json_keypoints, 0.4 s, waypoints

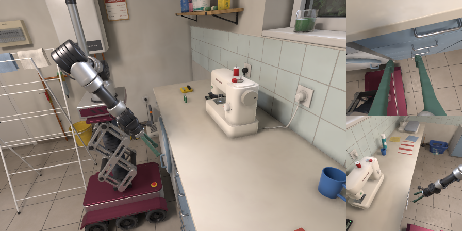R 308 -379 101, 47 1 -88, 2 -100 0, 63. Camera 295 -1251 751, 13 88 -46, 98 -19 -9
{"arm": {"points": [250.9, -380.5, 206.3, 307.0, -338.0, 100.7, 308.3, -420.5, 100.4]}}

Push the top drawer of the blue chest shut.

{"done": true}
